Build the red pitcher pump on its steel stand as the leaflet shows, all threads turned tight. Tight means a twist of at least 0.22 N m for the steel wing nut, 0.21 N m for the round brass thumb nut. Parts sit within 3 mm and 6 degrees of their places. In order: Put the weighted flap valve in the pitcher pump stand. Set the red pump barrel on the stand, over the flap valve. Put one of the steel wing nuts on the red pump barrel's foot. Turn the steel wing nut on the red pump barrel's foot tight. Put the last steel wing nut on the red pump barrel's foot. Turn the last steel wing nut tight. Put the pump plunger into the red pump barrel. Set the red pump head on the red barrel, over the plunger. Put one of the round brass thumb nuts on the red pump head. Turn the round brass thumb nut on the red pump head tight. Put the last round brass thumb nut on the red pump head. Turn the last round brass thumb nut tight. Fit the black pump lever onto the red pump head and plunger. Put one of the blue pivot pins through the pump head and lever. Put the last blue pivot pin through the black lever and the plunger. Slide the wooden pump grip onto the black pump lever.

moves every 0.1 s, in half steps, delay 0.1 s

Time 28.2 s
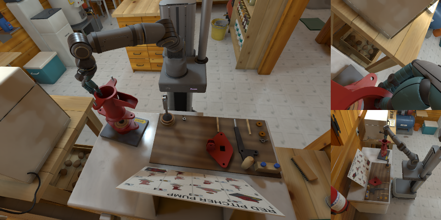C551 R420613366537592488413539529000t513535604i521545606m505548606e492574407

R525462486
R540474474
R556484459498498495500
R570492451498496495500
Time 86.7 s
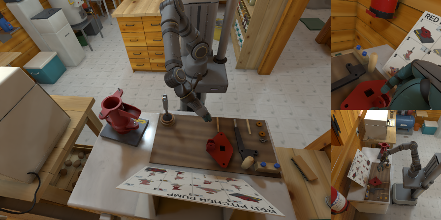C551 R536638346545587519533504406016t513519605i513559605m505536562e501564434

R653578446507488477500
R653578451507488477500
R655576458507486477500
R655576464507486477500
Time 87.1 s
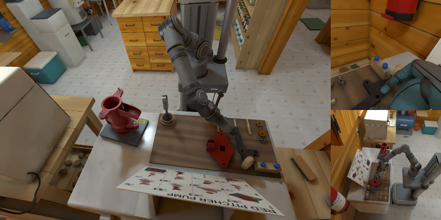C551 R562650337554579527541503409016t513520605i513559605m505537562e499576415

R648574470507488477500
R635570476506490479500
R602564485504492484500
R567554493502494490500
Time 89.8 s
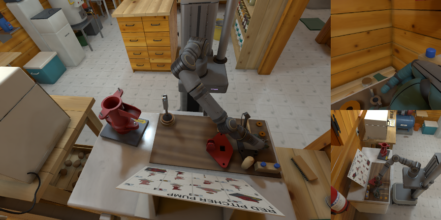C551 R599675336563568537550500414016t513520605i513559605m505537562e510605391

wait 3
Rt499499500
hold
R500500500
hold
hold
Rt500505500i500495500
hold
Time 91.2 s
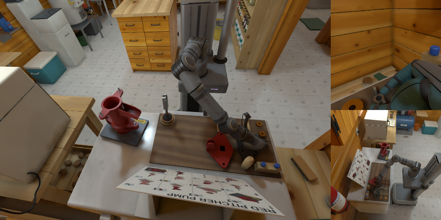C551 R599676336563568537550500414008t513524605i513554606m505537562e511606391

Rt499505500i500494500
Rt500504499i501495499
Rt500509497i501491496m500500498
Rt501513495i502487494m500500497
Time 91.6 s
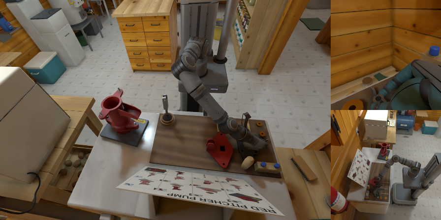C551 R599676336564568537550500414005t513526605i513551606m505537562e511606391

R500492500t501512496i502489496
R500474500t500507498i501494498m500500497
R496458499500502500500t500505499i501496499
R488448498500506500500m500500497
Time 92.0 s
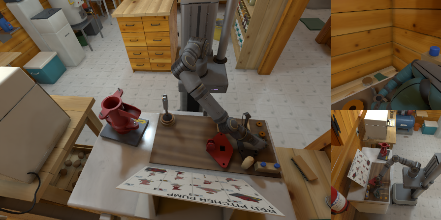C551 R600675336563568537550500414004t513527604i513550605m505537559e511605391

R466442489503516503500
R433432479506528507500m500500497
R402422470511542511500
R379416465513552511500
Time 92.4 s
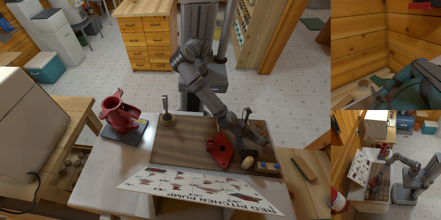C551 R595666335565569533544502410004t513527605i514551605m506537556e509596394

R363416466512558513500
R354420468513562511500
R347428474513564511500t501507498i501493498
R342436481511566511500t501508497i501492497m500500499
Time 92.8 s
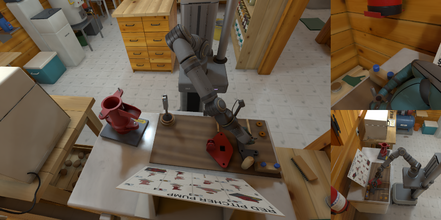C551 R574653328568571517513511401004t513527605i514551605m506537555e506578407

R338442488509568510500t501510497i501491497
R337446496507568509500t501511496i501489496
R336448504503568508500t502512496i502488496m500501499
R336450515502566507500
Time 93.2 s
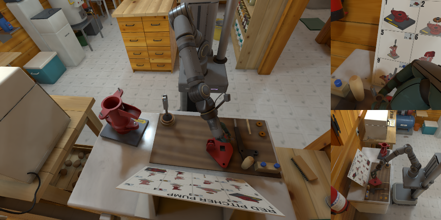C551 R547643325566575495474516405004t513527604i513550605m506537554e511565420

R338452527500566504500
R339454535500566506500
R344454546498566506500i501487495
R348454558496566505500
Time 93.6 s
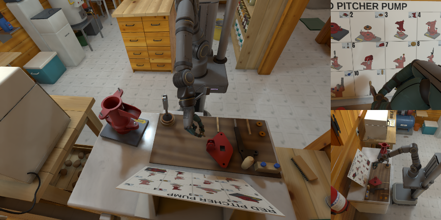C551 R520635328557577471440515422004t514528604i514550605m506538553e518558431

R354454571493564506500
R356456580493564506500
R364458590491564507500
R369460598491562507500
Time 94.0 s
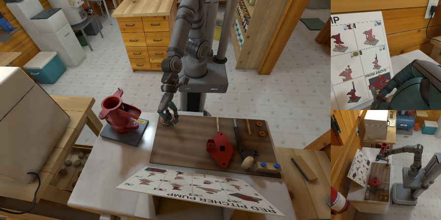C551 R495627338540577450415511449004t514528604i513550605m506538553e526554440

R378460608489560507500
R385460619486560508500
R395466619486556508500
R410474609488550508500
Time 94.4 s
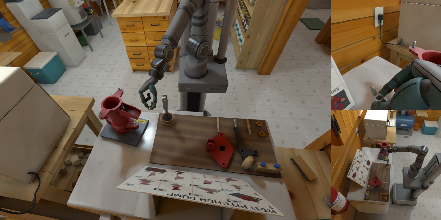C551 R473620354516574434402506482004t514528604i513550605m506538553e534553448

R427494586491540507500
R444522562493530506500
R460554532497520503500t500508498i501492497
R472586506t500504499i501495498
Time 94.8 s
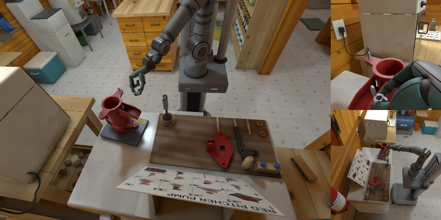C551 R459617370496569428400501507004t514528604i513550605m506538553e541553450

R477606487499506502500m500499501
R476622478497506501500e335514502
R476626478t500507498i501493498e298536520
R482620480500506500500t500508498i501492498e318552513
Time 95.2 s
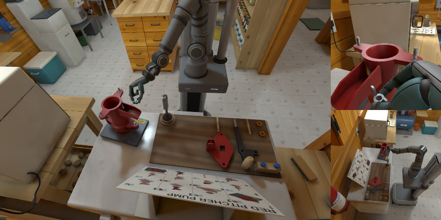C551 R455633369491568427401500512004t514527604i513550605m506537554e527553445

R486598486t501509497i502491497m500500499e366554499
R493558491t501511497i502489497
R498526495t501506498i501493498m500501499
Rt501504499i500495499
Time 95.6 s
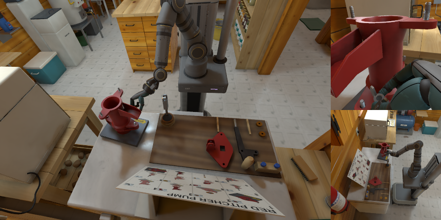C551 R452650367490568427401500514004t513528604i514550605m506537553e502561447

Rm500500501
Rt501505499
Ri501494498
R498496493
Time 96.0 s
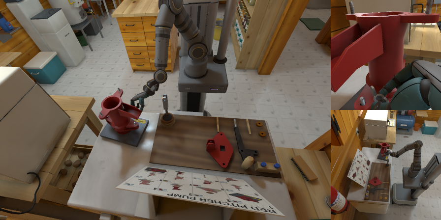C551 R452651366490568427401500514004t514527604i513551606m506538554e500562446

R494490481501500498500
R488484470
R486478463501500496500
R487480461
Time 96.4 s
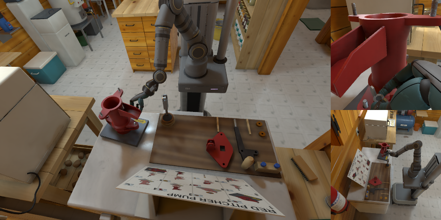C551 R451650364490568427401501514004t514527604i513550605m506537554e501562445

R487484465501500496500
R491492473
R493502485
R497512492
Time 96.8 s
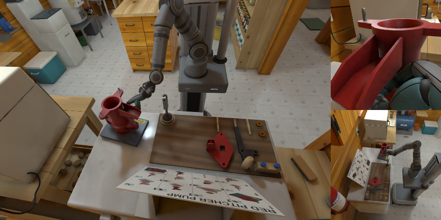C551 R449647358491569428401502514004t514527604i513550605m506537554e501562443

R498518495t501506498m500500501
R499522497
R500522500
R500522500
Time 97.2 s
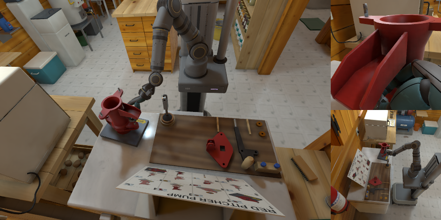C551 R448649358491569428401503514004t514527604i513551605m506537555e498564442

R500520500t500505499
R501520498
R500516500
R500516500
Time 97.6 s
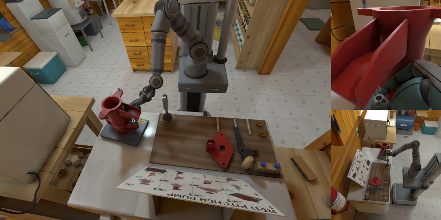C551 R449653358491569428401502514004t513527604i513550605m506537555e495566441

R500514500
R498512499
R498508499
R498504499i500496499
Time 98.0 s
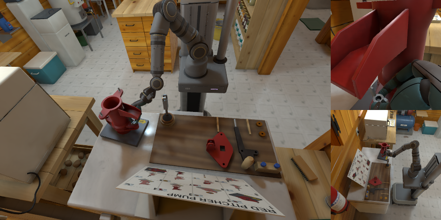C551 R449655358491569428401503514005t513526604i513550605m506537555e493567441

Rt501508498i500495499
Rt501510497i501494498m500500499
Rt501511497i501492497
Rt501509498i501494498
Rt500503500i500498500
Rt500499500i500501500m500500501
Rt500499500i500502500
Rt500498500i500503500
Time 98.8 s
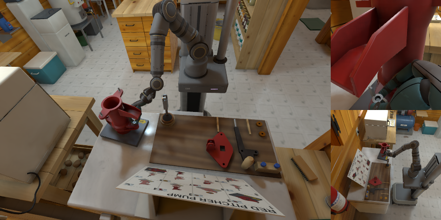C551 R449656358491569428401502514006t514525605i513550605m506537554e493568441

Rt500498499i500503500
Rt500495499i500507500m500500501
R500498500t499490499i499512500m500501503
Rt499485500i499516500
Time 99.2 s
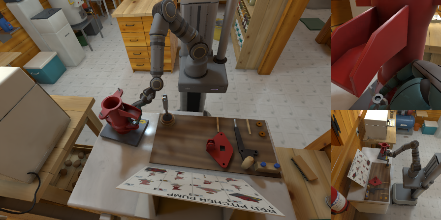C551 R448656358491569428401503514012t514521604i513555605m506537555e493568441

Rt499483500i499518500m500499505
Rt500482501i500522500m499498505
Rt500486500i501523498m499499504
Rt500492500i502520497
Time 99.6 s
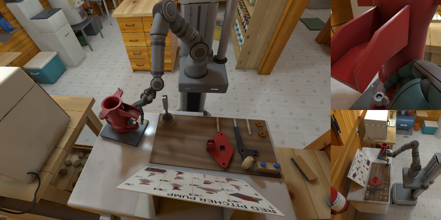C551 R449656358492569428401503514042t513501605i512574606m505536561e493568441

Ri502518496m500500501
Ri502517495
Ri502515495
R492496503
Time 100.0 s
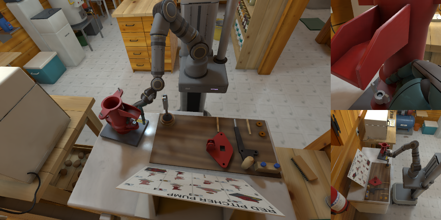C551 R450656357492569428401503514051t513496605i513582606m505536562e493568441

R500492513i501514495
R507486522501502503500e516486515
R515482529502498505500
R518484532507492511500i499513495
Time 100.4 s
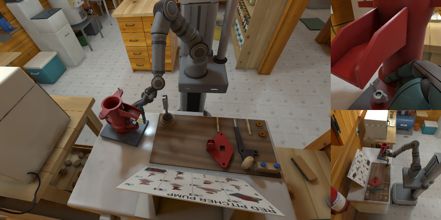C551 R451655359492569428401503513052t513496605i515584606m505536563e494567441

R518486530514474525500i498511495
R517490528524458539500i498508496
R516494525530444550500i498504497
R514496525533438555500i499500499
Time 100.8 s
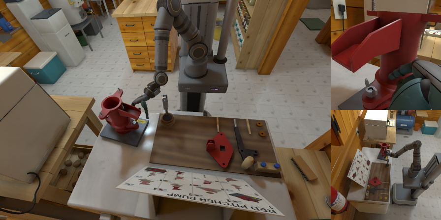C551 R454653364492574433401487497056t513496605i513593602m505536563e498563445

R511498521535436556500i500493503
R508498518535436556500i500491504
R503500516535438556500i501491504
R500500513535438556500e495502524
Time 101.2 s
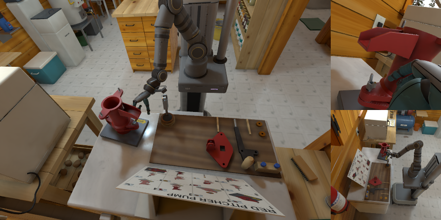C551 R456653368489583446418462458053t513496605i512587604m505536563e500562448

R494500511535438556500e492504522
R490498505535436556500i500499500
R485496501533436555500
R480496497533436553500
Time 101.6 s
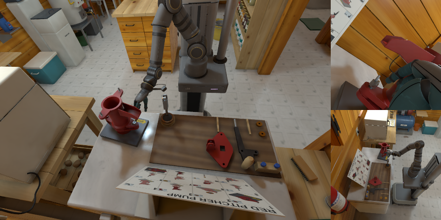C551 R454653370478588457453452426051t513496605i513582606m505536563e499562451

R477494493535436554500
R474494490533440553500
R481494493524458539500
hold
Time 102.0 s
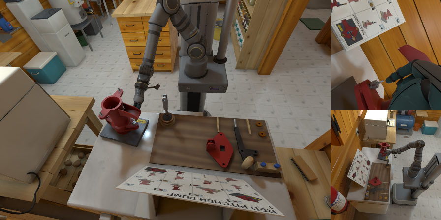C551 R450652369466587464497461408051t513496605i513583605m505536563e497564453

R498498499
R500500500
hold
hold
R508506484
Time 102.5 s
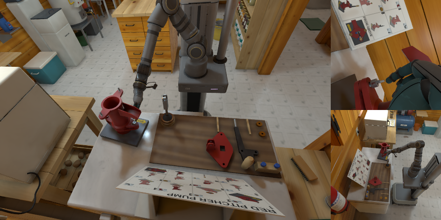C551 R449652369463586465505464407051t513496605i513583605m505536563e496564454

R516512470500498500500
R516524468
R507532475
R496526482
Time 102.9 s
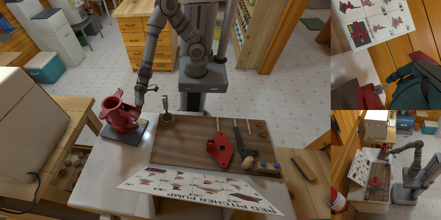C551 R451654365463586464505464407051t513496605i513583605m505536563e495565452

R485514484
R475504488
R471500493
R466500504
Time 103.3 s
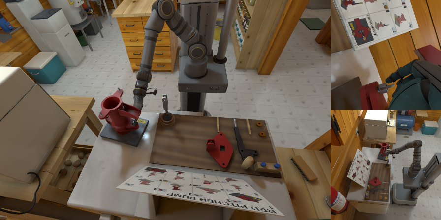C551 R449657363463586464506464407051t513496605i513583605m505536563e491568450

R467500513
R471500521
R481500529i498498500e497504525
R494500534
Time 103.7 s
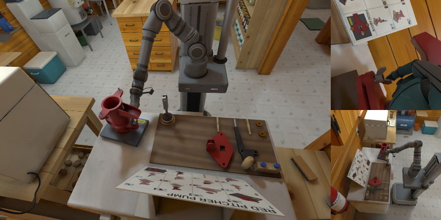C551 R444657365463586464506464407053t513496605i514586605m505536563e489570452

R506500536i498495501
R518500532i499494501
R525502524
R532502512i501493502
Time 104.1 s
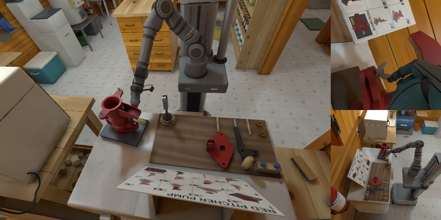C551 R445657370463586464506464407052t513496605i511585604m505536563e490569455

R537502499
R535500486
R531500475
R521500467i502502500
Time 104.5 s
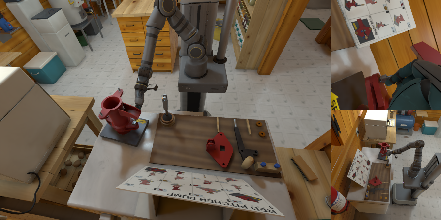C551 R450657371463586464505464407048t513496605i511577606m505536563e493567455

R510500463i503504500
R497500463500500500500i503506499
R487502465i502507499
R477502470i501508498
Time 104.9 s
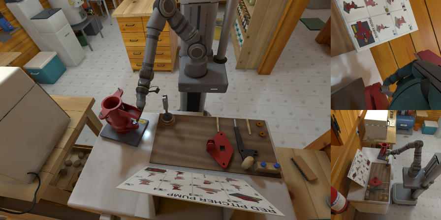C551 R452657366463586464505463407048t513496605i513576607m505536563e493567452

R468502477i500510498
R463500490i499508498
R463500503
R466498515e485514524
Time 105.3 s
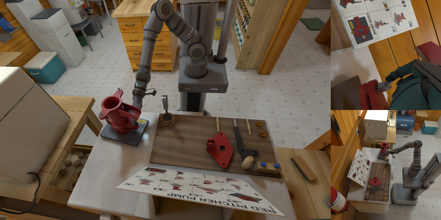C551 R448657363463586464506464407053t513496605i515586605m505536563e489570451

R474498524i498500500
R484500532i497497500
R495502537i497495501
R506502534i497493501
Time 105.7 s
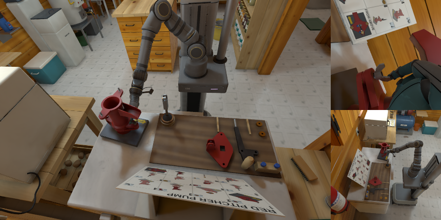C551 R444657366463586464506463407054t513496605i513589604m505536563e488571455

R518502530i498492502
R526500521i500491502
R534502513i501491502
R534502500
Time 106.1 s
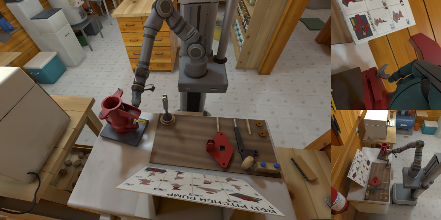C551 R446657371463586464505463407052t513496605i510585604m505536563e490569457

R534502489i502493502
R528500476i503498501
R520500469i503501501
R510502463i503503500
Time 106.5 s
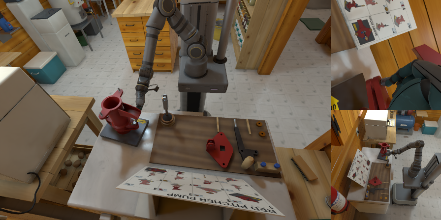C551 R451657370463586464505463407048t513496605i511576606m505536563e493567455

R499502463i502504500
R487502465i502506499
R477500470i501508498
R465500478i501510498
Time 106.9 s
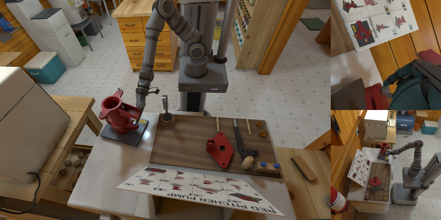C551 R452657365463586464505463407047t513496605i515575607m505536563e491568452

R461500490i499509498
R467500507i499507498
R477500517e489512524
R485500518e494506521
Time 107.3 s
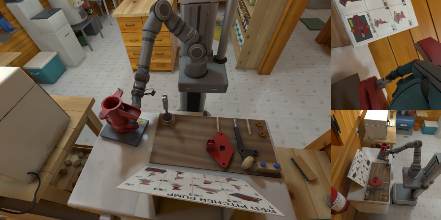C551 R446657363463586464506464407053t513496605i516586605m505536563e488571452

Ri498499500
Ri497496501
Ri497494502
Ri496493502
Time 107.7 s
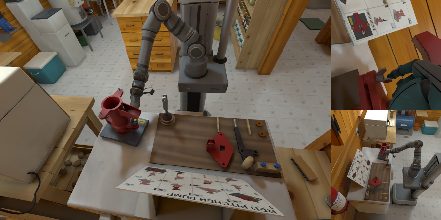C551 R445658365463586464505464407054t513496605i514589604m505536563e487572455

Ri497493502
Ri497492502
R497500503i498492502
R493500512
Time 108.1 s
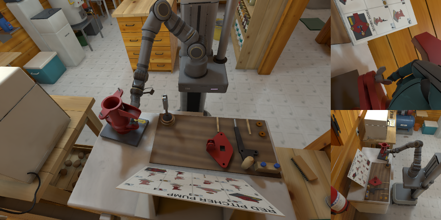C551 R445657365463586464506463407052t513496605i512586605m505536563e487572455

R492502522i500493501
R495502530i501493501
R504504534i501493501
R517502530
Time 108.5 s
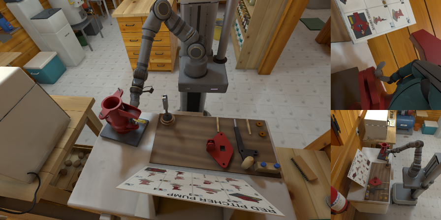C551 R444657368463586464505463407051t513496605i511582605m505536563e488571457

R526502521i501495501
R533500508i502499500
R536500496i502502500
R534500485i502503500
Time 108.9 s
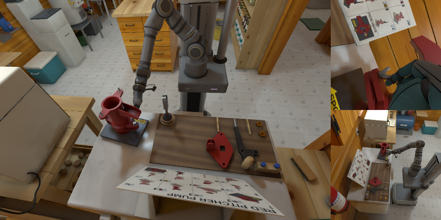C551 R448658372463586464505463407048t513496605i511577606m505536563e490569458

R527500474i502504500
R519502467i502505500
R508500462i501506499
R495500462i501506499
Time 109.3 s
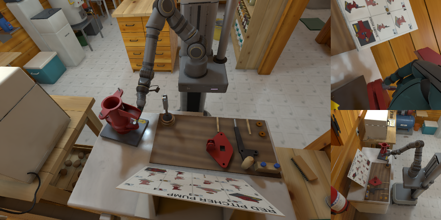C551 R452658368463586464505463407049t513496605i513579607m505536563e492567455

R486500465i501507498
R475502471i501509498
R467502481i500508498
R463500497i499505499
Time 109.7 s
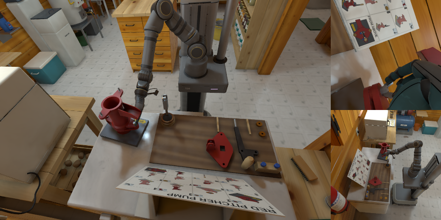C551 R450658363463586464505464407051t513496605i515583605m505536563e490569452

R463500507i498502499e481522523
R468500518
R477500526i497498500
R487500534i497496500
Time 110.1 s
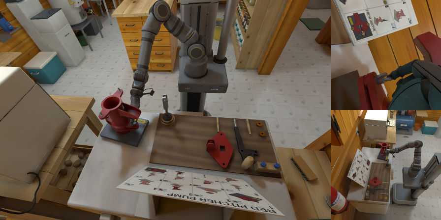C551 R445658364463586464506464407053t513496605i514588604m505536563e486573455

R499500536i497495501
R511500534i498494501
R522500527i499493502
R528500517i501492502
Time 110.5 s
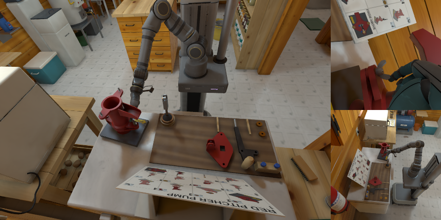C551 R445658370463586464505463407053t513496605i511587603m505536563e487572459

R531502509i502492502
R530504501
R524502492i503498501
R520502486i503500501
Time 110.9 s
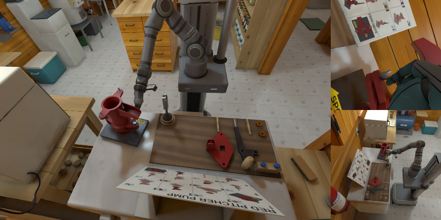C551 R449658372463586464505463407049t513496605i511579605m505536563e490569459

R516502485i503501501
Ri503503500
Ri503504500
R504500495i503505499
